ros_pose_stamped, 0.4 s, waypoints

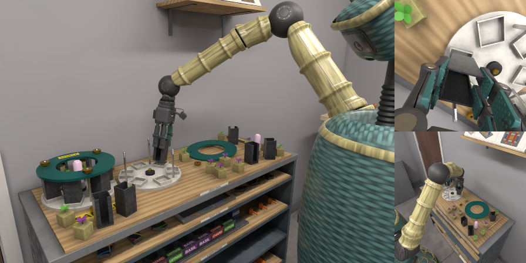R 795 -97 1002, 8 15 -99, -28 95 12, 43. Base. Camera 46 690 1362, 56 -78 -28, -81 -59 0
pose: {position: {x: 0.7952, y: -0.0968, z: 1.0024}, orientation: {x: -0.137, y: 0.987, z: 0.068, w: 0.051}}
gripper: {position: 0.0435}
base: {forward: 0.0000, left: 0.0000, turn_left: 0.000}

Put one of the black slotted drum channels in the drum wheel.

pose: {position: {x: 0.7956, y: -0.0970, z: 0.9967}, orientation: {x: -0.137, y: 0.986, z: 0.074, w: 0.054}}
gripper: {position: 0.0376}
base: {forward: -0.0001, left: 0.0000, turn_left: 0.000}
